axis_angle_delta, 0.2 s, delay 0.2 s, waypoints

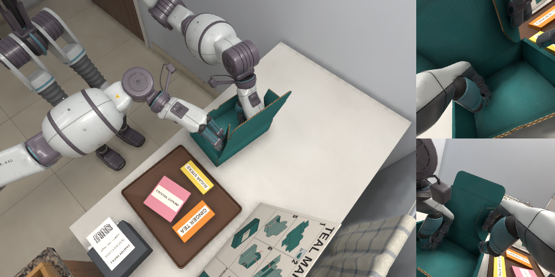R 731 7 133, 50 15 -85, 86 -17 48, 34, tips 21 30 153, 30 83 154, 6 85 154. L 764 158 21, -15 2 -99, -94 30 15, 0, tips 19 -48 152, 31 -60 152, 5 -62 153. Base. Camera 914 -289 820, -25 37 -89, 83 55 0

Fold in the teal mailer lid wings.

right position: 4.7 1.9 -1.5; rotation: -0.73 -0.35 -0.59 11.7; gripper: 3.4; thumb: 0.0 0.0 0.0; index: 0.0 0.3 0.0; middle: 0.0 0.0 0.0
left position: -0.2 -0.1 -0.8; rotation: -0.41 0.71 -0.57 0.2; thumb: 0.1 -0.1 0.0; index: 0.0 -0.5 0.2; middle: 0.0 -0.1 0.1
base: 0.0 0.0 0.0
